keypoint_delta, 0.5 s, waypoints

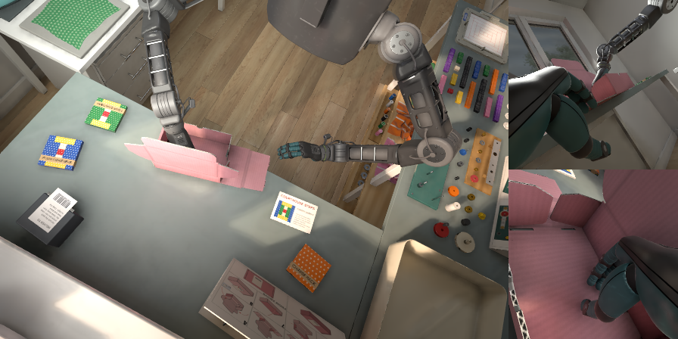R -102 1017 413, 0 100 -1, 46 -1 -89, 23, tips 16 29 123, 20 66 125, 4 68 125, -13 70 121. L 255 1062 463, -83 55 -9, 55 83 5, 55, tips 15 -12 125, 21 -82 126, 4 -82 125, -12 -82 122. Base. Camera 1814, 12 93 34, 99 -13 0

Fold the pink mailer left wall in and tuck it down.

R502514505497499508503500498t499496501i500502501m500501500r500500500 L437526496503505502498498503t500500500i500500500m500500500r500500500 B500500500
